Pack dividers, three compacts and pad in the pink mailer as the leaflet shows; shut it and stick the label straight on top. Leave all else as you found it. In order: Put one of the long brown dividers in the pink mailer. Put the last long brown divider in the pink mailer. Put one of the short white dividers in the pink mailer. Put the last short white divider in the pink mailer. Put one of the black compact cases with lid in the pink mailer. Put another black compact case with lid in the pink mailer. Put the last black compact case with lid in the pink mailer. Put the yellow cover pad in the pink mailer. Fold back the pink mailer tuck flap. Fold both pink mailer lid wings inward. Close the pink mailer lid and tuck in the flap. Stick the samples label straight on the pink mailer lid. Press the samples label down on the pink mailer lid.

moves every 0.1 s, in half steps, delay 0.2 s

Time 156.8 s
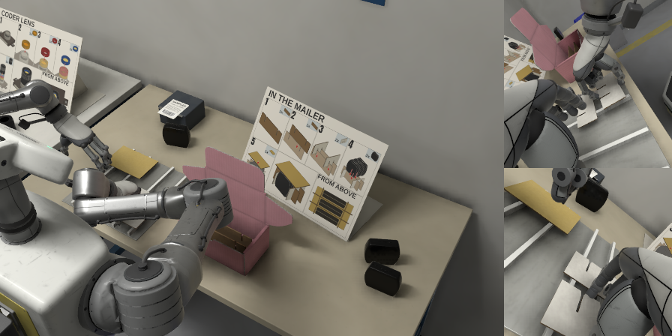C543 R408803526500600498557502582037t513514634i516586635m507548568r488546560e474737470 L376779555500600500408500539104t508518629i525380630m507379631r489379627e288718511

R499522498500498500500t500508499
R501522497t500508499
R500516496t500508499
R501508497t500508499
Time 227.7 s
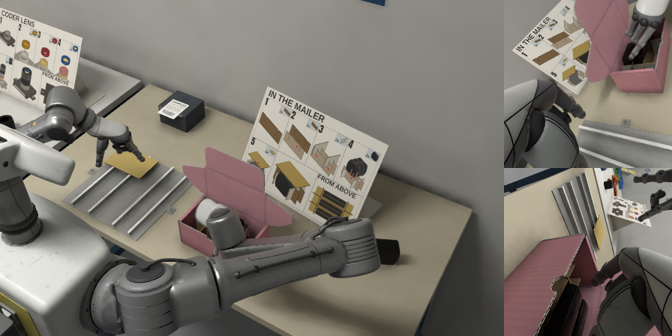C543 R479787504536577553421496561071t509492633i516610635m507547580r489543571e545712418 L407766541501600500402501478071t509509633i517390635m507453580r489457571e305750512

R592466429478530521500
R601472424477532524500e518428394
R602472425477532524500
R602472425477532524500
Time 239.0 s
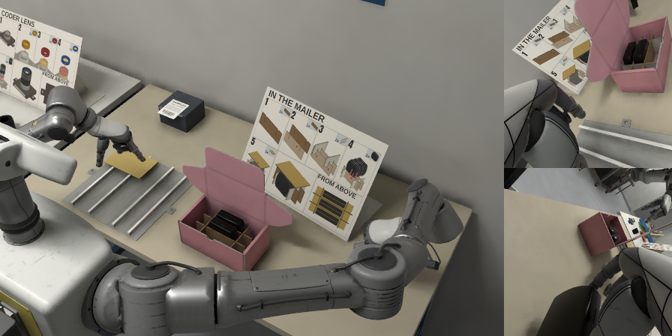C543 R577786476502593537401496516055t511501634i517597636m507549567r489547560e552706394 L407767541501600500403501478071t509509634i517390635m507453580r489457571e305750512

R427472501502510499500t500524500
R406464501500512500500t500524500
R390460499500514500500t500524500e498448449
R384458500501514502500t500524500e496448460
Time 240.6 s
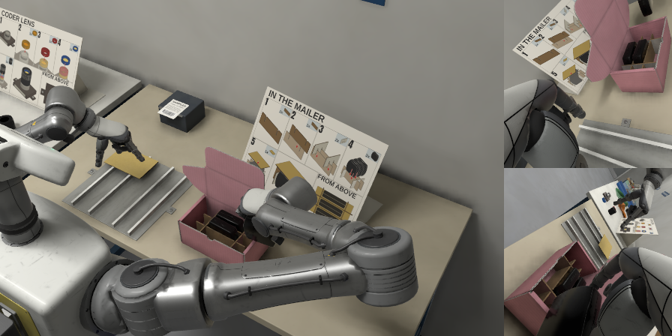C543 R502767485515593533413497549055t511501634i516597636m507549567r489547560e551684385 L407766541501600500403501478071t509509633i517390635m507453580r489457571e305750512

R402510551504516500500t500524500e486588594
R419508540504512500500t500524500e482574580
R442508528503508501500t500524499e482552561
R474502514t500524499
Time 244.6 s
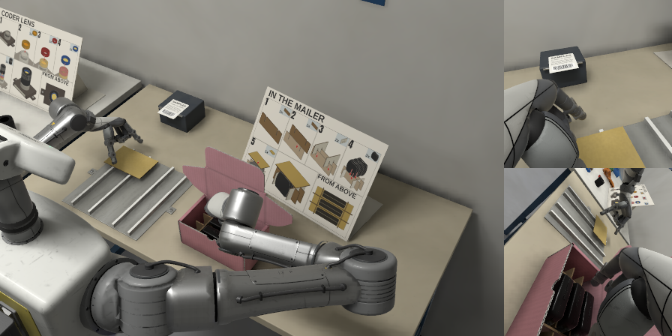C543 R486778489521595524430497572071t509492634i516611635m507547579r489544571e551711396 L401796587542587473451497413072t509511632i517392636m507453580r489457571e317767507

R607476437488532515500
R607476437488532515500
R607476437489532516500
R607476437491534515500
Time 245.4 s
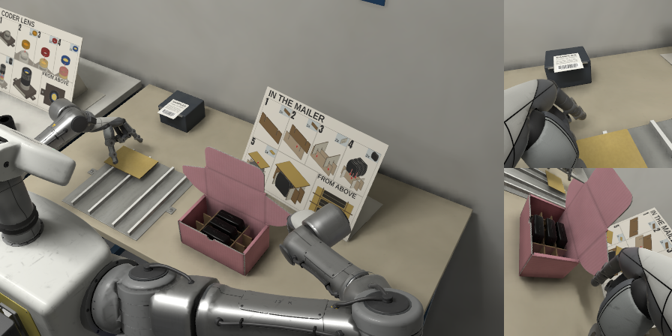C543 R530768462504600503471498596071t509492633i516611635m507547580r489544571e547685356 L401796588543587475452498412072t509511632i517392636m507453580r489457571e317767506

R508496495e500492507
hold
L499498498
hold
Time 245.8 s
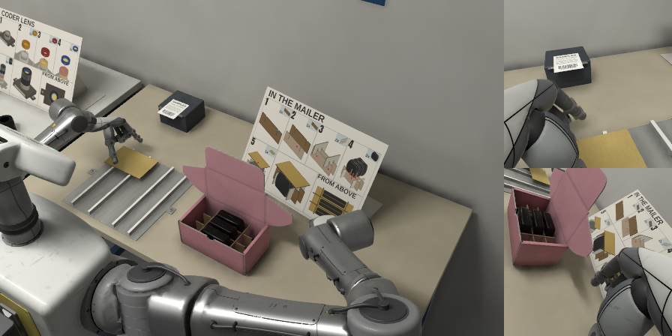C543 R538766457500600500479500598071t509492633i516611635m507547580r489544571e545681352 L401796588543587475453498412072t509511632i517392636m507453580r489457571e317767506

hold
R500500496
L499498498
hold
hold
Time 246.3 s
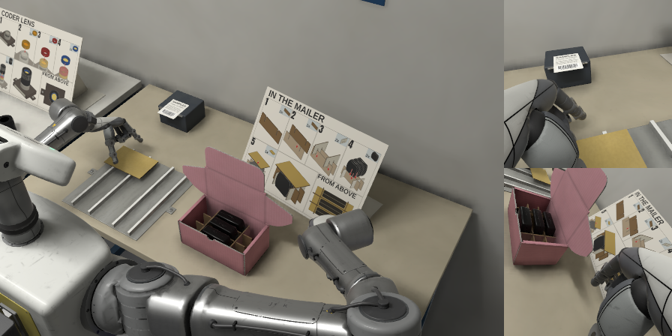C543 R538766457500600500479500598071t509492633i516611635m507547580r489544571e545681352 L401796588543587475452498412072t509511632i517392636m507453580r489457571e317767506

L501516497
L501536497
L501544497
L499538498500500500500
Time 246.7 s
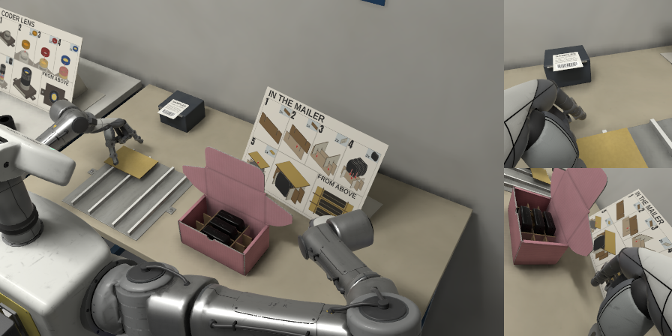C543 R538767457501600500479500598071t509492633i516611635m507547580r489544571e545680352 L401798588543587475452498412072t509511632i517392636m507453580r489457571e318768506

L498532497
L498528497
L499516498500500500500
hold
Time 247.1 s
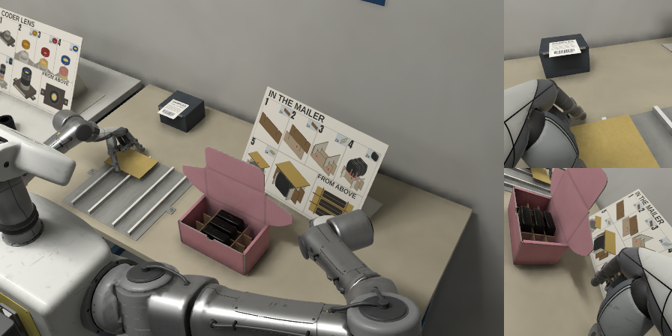C543 R538767457501600500478500598071t509492633i516611635m507547580r489544571e545681352 L401806588543587474452498412072t509511632i517392636m507453580r489457571e319770504

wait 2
Lt501493501i499500500
Lt501491501i499502500
Lt501492501i500502500
Lt501494500i500502499
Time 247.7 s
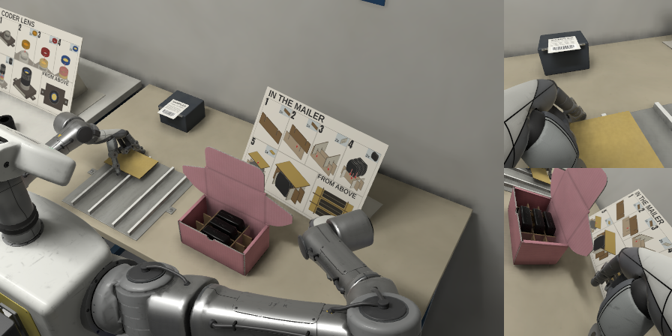C543 R538767457501600500479500598071t509492633i516611635m507547580r489544571e545681352 L401808588543587474452498412070t509509633i516393636m507453580r489457571e320771504

Lt500496501i500502501
Lt500492501i500508502m500500498r500500499
Lt500487501i501515503m500500496r500500497
Lt500486501i501516502
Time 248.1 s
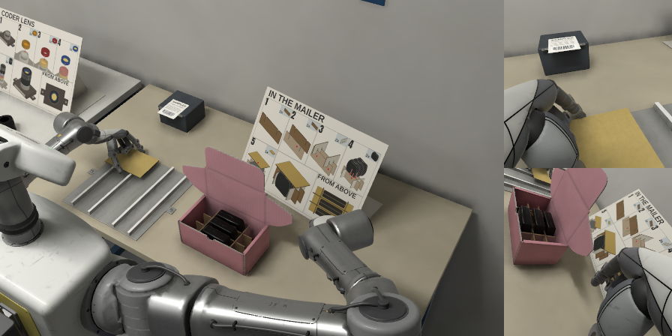C543 R538767457501600500479500598071t509492633i516611635m507547580r489544571e545681352 L401808588543587474452498412062t510501634i516393635m507453580r489457571e320771504

Lt500485501m500500497r500500497
Lt500485501m500500497r500500497
Lt500485501m500500497r500500497
Lt500485501m500500497r500499497
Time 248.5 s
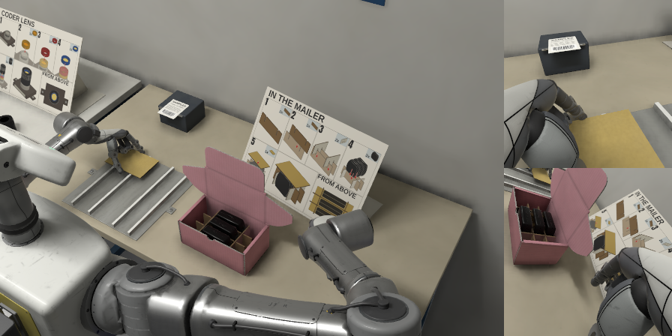C543 R538767457501600500478500598071t509492633i516611635m507547580r489544571e545681352 L401808588543587474452498412060t510501634i517396636m507453575r489457568e320771504

Lt500485501m500500497r500499497
L499486498t500485501m500500497r500499497
L499462498t500485501m500499497
L501442487t500485501r500499498
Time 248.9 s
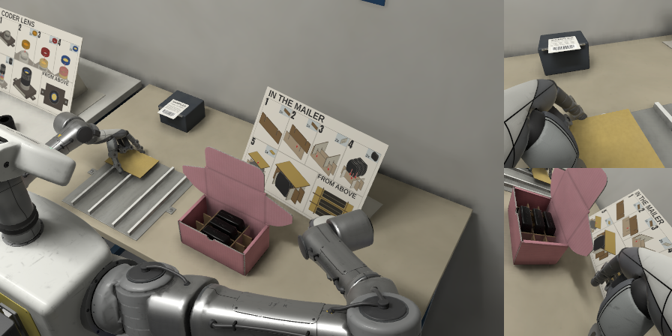C543 R538767457501600500478500598071t509492633i516611635m507547580r489544571e545681352 L401808588543587474452498412060t510501634i517396636m507453571r489456564e320771504

L510432467t501485501m500499498
L519438440t501485501m500499499r500498499
L526448417t501485501
L530456402t501485501e490522469
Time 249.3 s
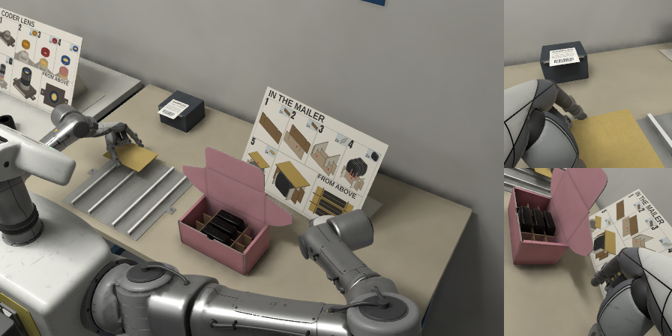C543 R538767457500600500478500598071t509492633i516611635m507547580r489544571e545681352 L402798585543587475452498412061t510501634i517396636m507452568r489455561e317769504

L533460399t501485501
L533462399t501485501
L533462399t501485501i499514502
L533462399t501485501
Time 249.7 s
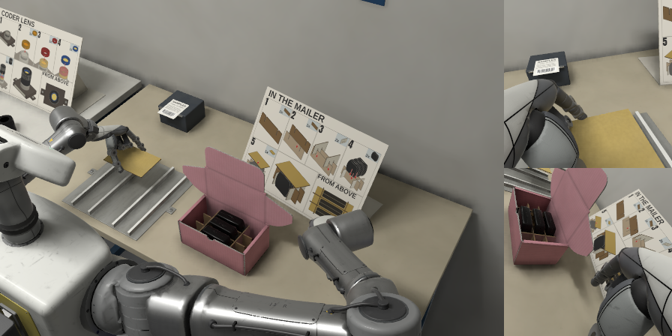C543 R538767457500600500479500598071t509492633i516611635m507547580r489544571e545681352 L408788567543587475453498412061t510501634i517396636m507451568r489453560e314773498

L533462399t501485501
L534462398t501485501
L535462399t501485501
L545466403t501485501i501514502
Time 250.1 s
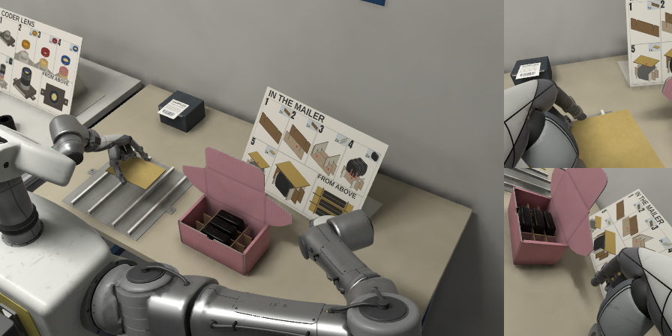C543 R539767457500600500478500598071t509492633i516611635m507547580r489544571e545681352 L415780546543587475453498412061t510501634i516396636m507451568r489453560e314777493

L557474407t501485501
L571486417t501485501
L583496429t501485501
L592504439t501485501
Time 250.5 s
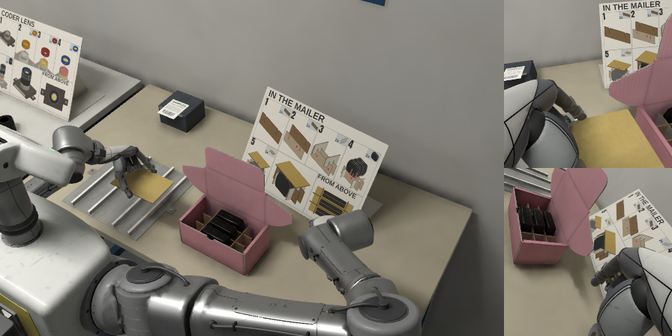C543 R538767457501600500479500598071t509492633i516611635m507547580r489544571e545681352 L424774526543587475453498412061t510501634i516396636m507451568r489453560e321781492

L595512449498504501500t501485501
L597516455t501485501
L599518458t501485501
L599518458t501485501
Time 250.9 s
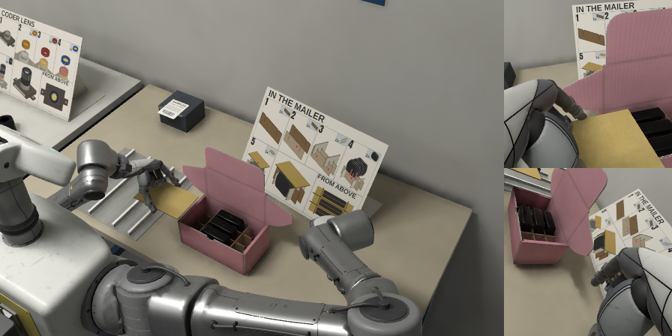C543 R539767457500600500478500598071t509492633i516611635m507547580r489544571e545681352 L443774513542587474452497412061t510501634i516396636m507451568r489453560e341786493

L599518458t501485501
L590516462t501485501
L574512467t501485501
L548508479t501485501
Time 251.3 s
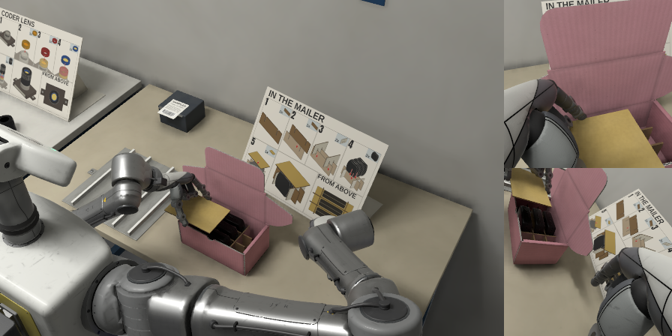C543 R539767457500600500479500598071t509492633i516611635m507547580r489544571e545681352 L464779504542587473451497413061t510501634i516396636m507451568r489453560e361788491

L521502492t501485501
Lt501485501
Lt501485501
Lt501485501
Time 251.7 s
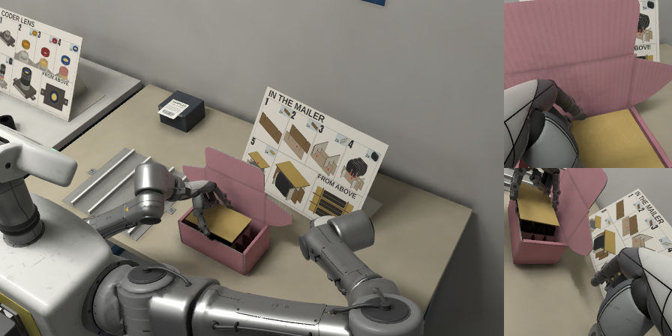C543 R539767457500600500479500598071t509492633i516611635m507547580r489544571e545681352 L476781500542587474451497413061t510501634i516396636m507451568r489453560e370789488

Lt501485501
Lt501485501
L496500500t501485501
Lt501485501i500514502
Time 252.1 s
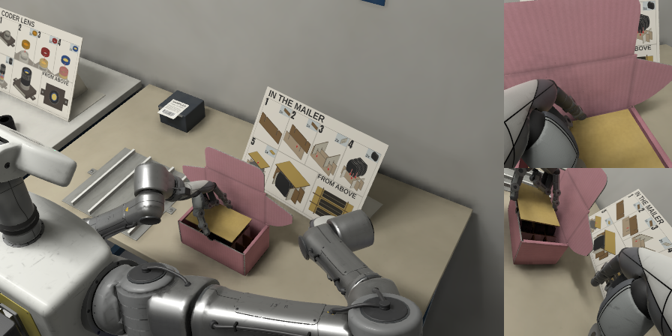C543 R539767457500600500478500598071t509492633i516611635m507547580r489544571e545681352 L476781500542587474451497413061t510501634i516396636m507451568r489453560e370789488

Lt501485501
Lt501485501
hold
L497502499
L498512501501500497500
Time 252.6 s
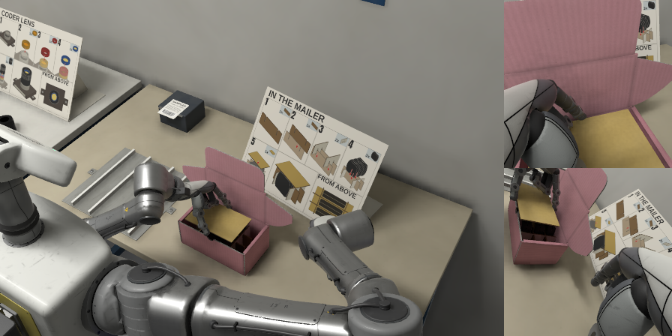C543 R539767457500600500478500598071t509492633i516611635m507547580r489544571e545681352 L476781500542587474451497413061t510501634i516396636m507451568r489453560e370789488

L498524504502500496500
L498526504
L498526504501502497500
L498522501
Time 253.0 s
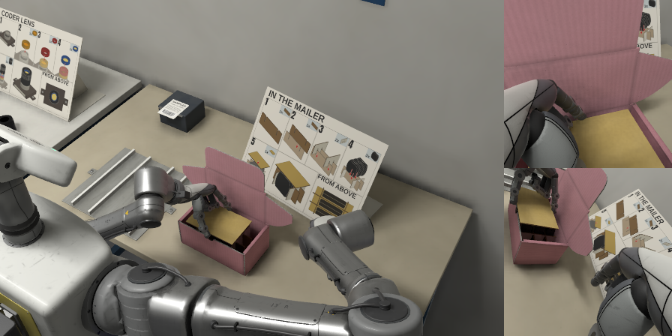C543 R539767457500600500478500598071t509492633i516611635m507547580r489544571e545681352 L476784501543586474451499413061t510501634i516396636m507451568r489453560e368790487

L497518499
hold
hold
hold
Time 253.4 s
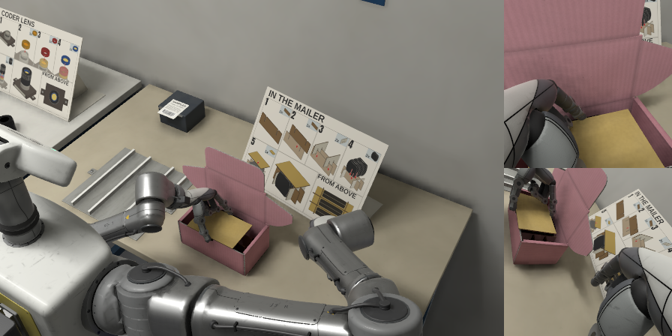C543 R539767457500600500479500598071t509492633i516611635m507547580r489544571e545681352 L476789501544586474450499413061t510501634i516396636m507451568r489453560e365791485

Lt501493501i500507501
Lt500499500i500501500
Lt500501500i500499500
hold
Lt500501500i500500501
Lt500501500i500499500
Lt499504500i500497499
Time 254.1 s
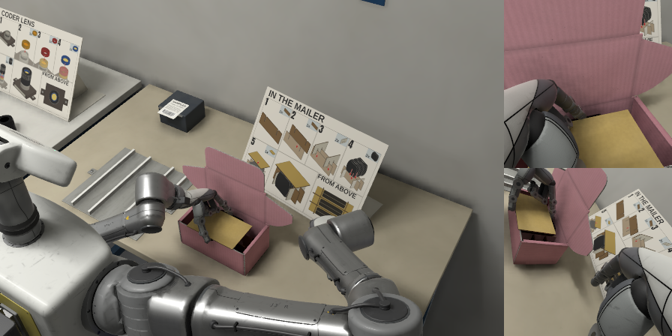C543 R539767457500600500478500598071t509492633i516611635m507547580r489544571e545681352 L476789501544586474450499413064t510503634i516393636m507451568r489453560e365791485

Lm500501502r500501502
Lt499504500m500501506r500502505
Lm500502508r500501506
Lm500501508r500501506
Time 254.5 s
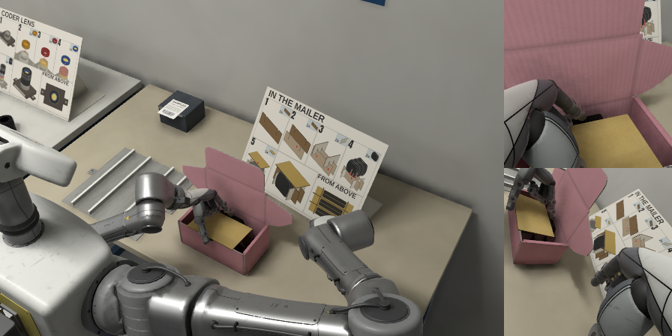C543 R539767457500600500478500598071t509492633i516611635m507547580r489544571e545681352 L476789501544586474450499413068t509507634i516393636m507452569r489454562e365791485

Lm500500506r500501505
Lr500502504
Li500496499
Lm500500501
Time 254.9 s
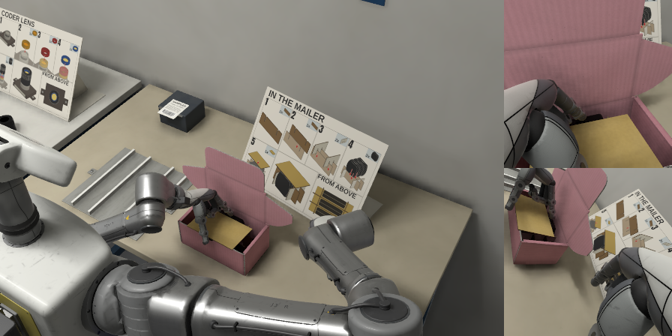C543 R539767457500600500478500598071t509492633i516611635m507547580r489544571e545681352 L476789501544586474450499413069t509509634i516393636m507453579r489456569e365791485

R495496503500502504500t501504500i500493501 L493494493i500497499
R493492512500506514500t501508500i500490501 L483482480e498500501
R490488521500512526500t502510500i500488500 L470480460e492504491
R486484530499518536500t502510500i500490500 L460486440e481512474
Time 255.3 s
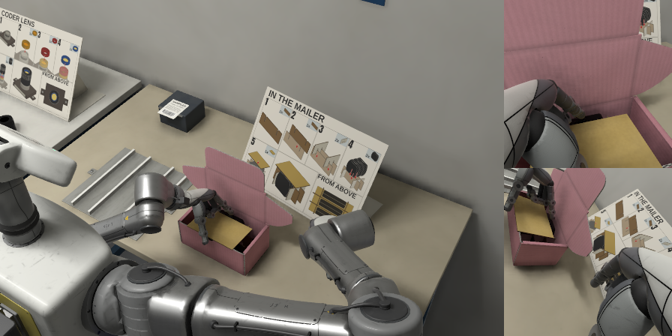C543 R538766457498600500479499598066t509494634i516606635m507547580r489544571e545681352 L475788500544586474450499413071t509508634i516390635m507453580r489457571e365791485

R481480541501522547500t502510500i500490500 L452494428e476518463
R480478546501526554500t502510500i500490500 L449496423e473520458
R479478549500528557500t502510500i500490500 L453502430e474518459
R477478550502528558500t502510500i500490500 L461508442e472514463
